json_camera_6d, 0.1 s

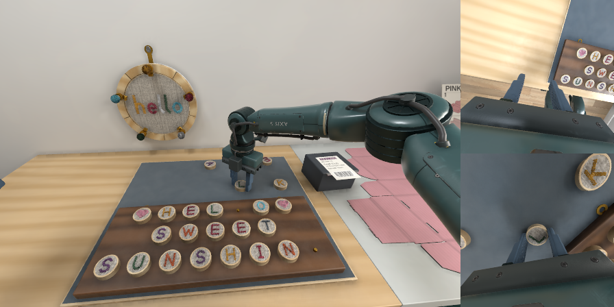R 35 95 581, 1 86 52, 81 29 -50, 41. L -383 46 272, -1 77 64, 100 -4 6, 50. Base. Camera 413, 0 -85 -53
{"right": {"position": [0.035, 0.095, 0.581], "rotation": [0.580, -0.427, 0.694, 0.815, 0.293, -0.501], "gripper": 0.041}, "left": {"position": [-0.383, 0.046, 0.272], "rotation": [-0.074, -0.639, 0.765, 0.997, -0.042, 0.061], "gripper": 0.050}, "base": [0.000, 0.000, 0.000]}

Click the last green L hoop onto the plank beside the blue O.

{"right": {"position": [0.035, 0.083, 0.574], "rotation": [0.580, -0.426, 0.694, 0.814, 0.294, -0.501], "gripper": 0.030}, "left": {"position": [-0.383, 0.046, 0.272], "rotation": [-0.074, -0.639, 0.765, 0.997, -0.042, 0.061], "gripper": 0.049}, "base": [0.000, 0.000, 0.000]}
